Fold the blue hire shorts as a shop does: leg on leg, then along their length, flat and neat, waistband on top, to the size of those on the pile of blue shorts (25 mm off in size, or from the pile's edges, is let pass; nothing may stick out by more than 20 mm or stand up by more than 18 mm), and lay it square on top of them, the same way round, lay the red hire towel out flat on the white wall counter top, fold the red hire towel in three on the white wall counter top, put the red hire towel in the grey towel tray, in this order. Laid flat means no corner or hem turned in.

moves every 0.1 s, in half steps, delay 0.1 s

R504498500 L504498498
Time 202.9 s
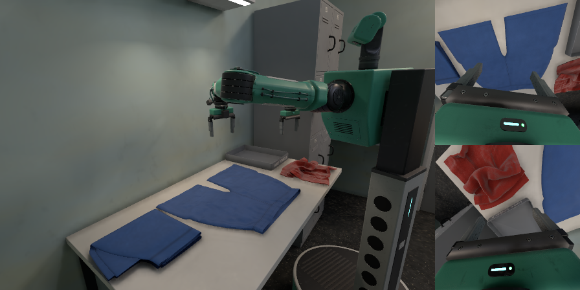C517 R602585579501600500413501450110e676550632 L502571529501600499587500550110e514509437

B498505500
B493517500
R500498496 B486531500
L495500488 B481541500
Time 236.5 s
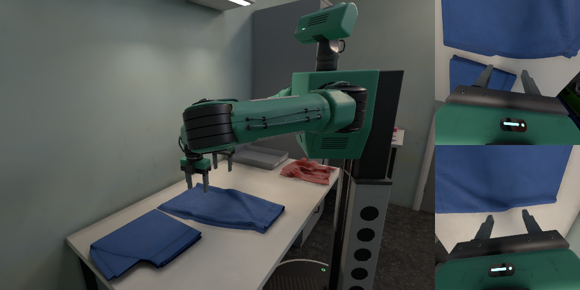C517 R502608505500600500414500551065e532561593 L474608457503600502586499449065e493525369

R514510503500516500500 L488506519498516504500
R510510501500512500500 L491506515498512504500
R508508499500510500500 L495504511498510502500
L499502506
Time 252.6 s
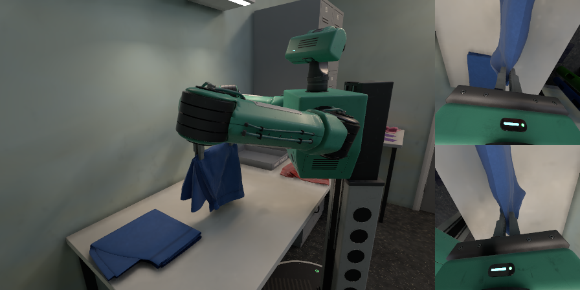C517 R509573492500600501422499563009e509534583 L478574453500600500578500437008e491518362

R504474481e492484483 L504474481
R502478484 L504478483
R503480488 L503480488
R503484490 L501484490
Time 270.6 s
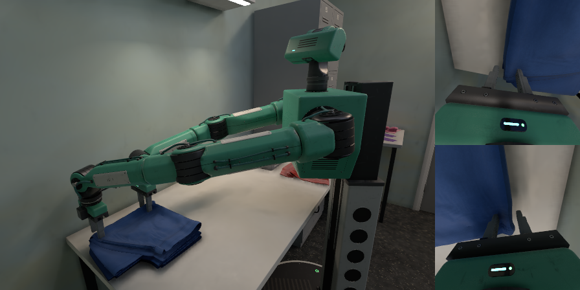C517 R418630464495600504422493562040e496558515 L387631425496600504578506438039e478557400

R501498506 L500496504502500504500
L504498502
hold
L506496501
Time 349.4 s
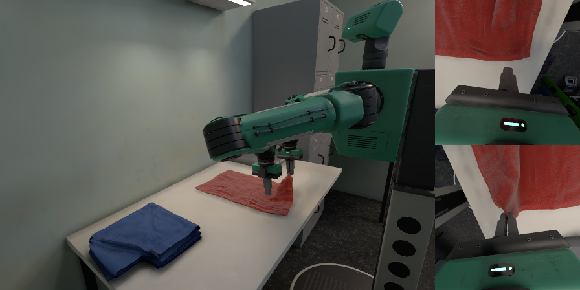C517 R585621513508600494423510563004e617546600 L547622466508599494577490437000e502538391

hold
hold
R506504497 L506502497500500502514
R509510493502500502500 L508506495502500502524
R513516491502500504500 L511508493504500504500
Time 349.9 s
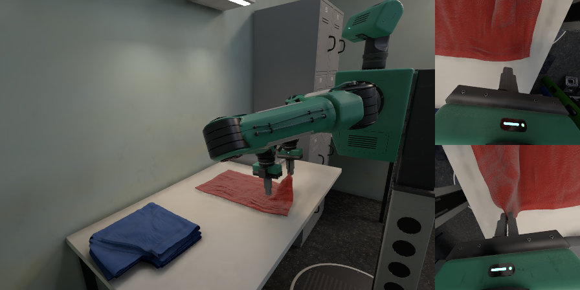C517 R586621512508600494423510563004e617547600 L547622466507600494577490437006e502539391

R515518488503500506500 L513510493504500504510
R515520488505500506500 L513514491503500506500
R515522490505500506500 L513516491503500506508
R517524488505500506500 L515516488505500506500
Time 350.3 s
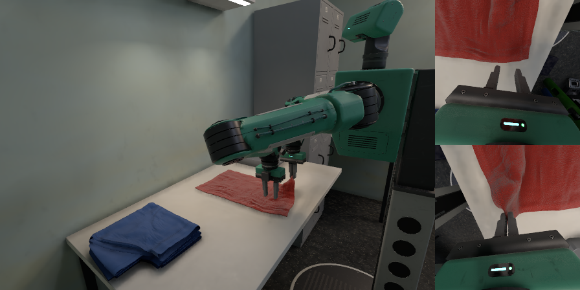C517 R588625510504600496423505563005e616550598 L549625464504600496577494437034e502541390

R519524486505500506500 L515514488507500505504
R517524486505500506500 L517516488505500506500
R517524488505500506500 L517516490505500506500
R517524488505500506500 L515516490505500506500
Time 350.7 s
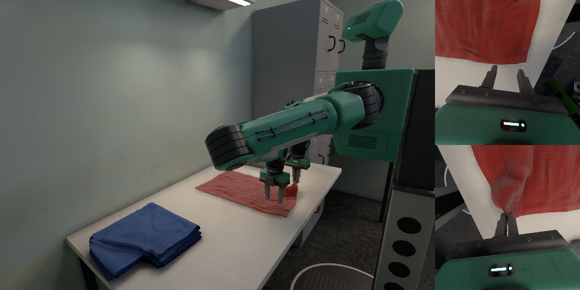C517 R591630508500600500423500564005e614554595 L552628462500600500577500436046e503544389

R515522488505500506500 L513512491505500506500
R515520490505500506500 L513512491505500506500
R513516491505500506500 L513510493
R511512493 L512508495502500504500
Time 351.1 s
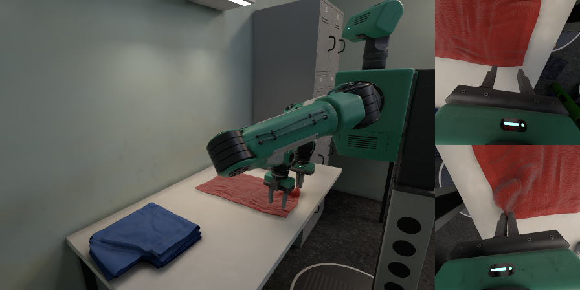C517 R594635505496600503423495563005e613559592 L555632459496600503577505436046e504547387

R510510495502500502500 L510506497
L506502497
hold
hold
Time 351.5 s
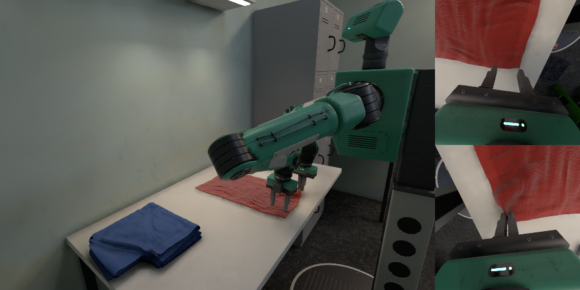C517 R596638504495600504423493563005e613562591 L556633459495600504577507436046e505549387

R502500500
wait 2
L502500502
L508506503
L515514505
L517520506498500498500
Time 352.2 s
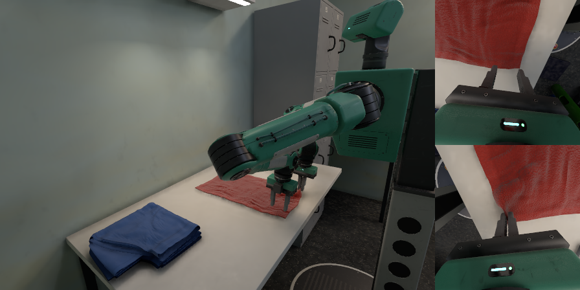C517 R596638504495600504423493563005e612562591 L557634459495600504577507436046e505549388

L517522506
L515520507498500498500
L512516503e498508516
L508514501e497504512
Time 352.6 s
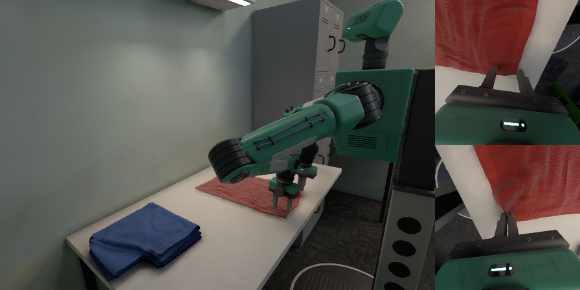C517 R596638504495600504423493563005e612562591 L560639460496600503577505436046e505554392

L504512502
L502510502
L502508502
L504508500
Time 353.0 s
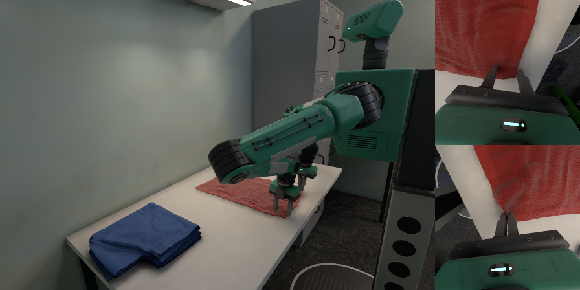C517 R596638504495600504423493563005e612562591 L560642460496600503577505436046e505555394

L504508500
L502506500
L502504500
hold
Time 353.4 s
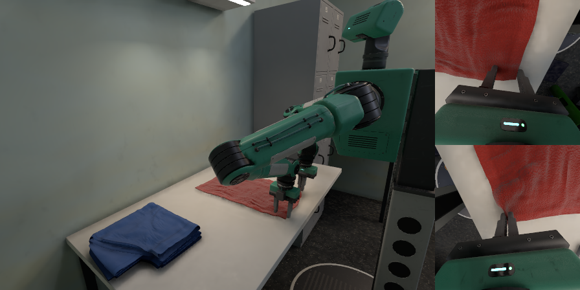C517 R596638504495600504423493563005e612562591 L560643460496600503577504436046e505556394

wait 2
L502504500500500500494
L500504502
L498504502500500500490
L496504504
